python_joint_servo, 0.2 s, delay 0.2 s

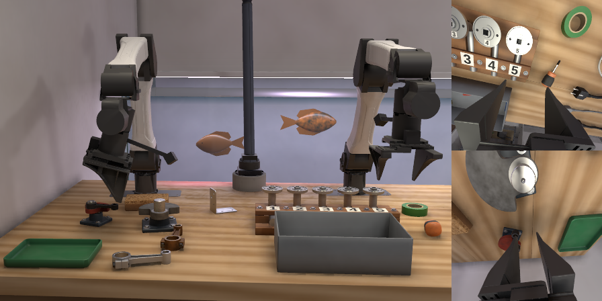R joints -2 11 101 67 106 83, 379 -318 81, 1 -28 -96, 100 8 -1, 36. L joints 0 25 72 83 89 -2, 399 297 128, 0 -1 -100, 4 100 -1, 75. Camera 1541 -118 387, -98 3 -17, 3 100 0
right.servo_j([-0.041, 0.188, 1.758, 1.170, 1.849, 1.441])
right.gripper.move(0.036)
left.servo_j([0.007, 0.443, 1.255, 1.447, 1.561, -0.033])
left.gripper.move(0.075)

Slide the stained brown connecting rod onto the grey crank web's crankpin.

right.servo_j([0.094, 0.277, 1.665, 1.081, 1.831, 1.076])
